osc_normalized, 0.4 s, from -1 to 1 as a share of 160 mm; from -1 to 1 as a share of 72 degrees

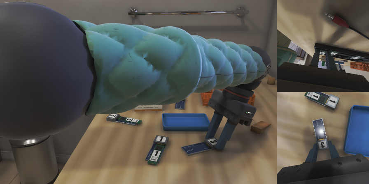R 897 78 16, -32 -12 -94, -35 94 0, 34. L 687 617 29, -13 -74 -66, 98 -18 0, 21. Base. Camera 723 -441 359, -4 93 -37, 100 4 -2

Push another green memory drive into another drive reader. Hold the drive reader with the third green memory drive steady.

[0.000, 0.000, 0.000, 0.000, 0.000, 0.000, 1.00, -0.039, -0.225, 0.429, 0.069, -0.028, -0.202, 1.00, 0.000, 0.000, -0.001]
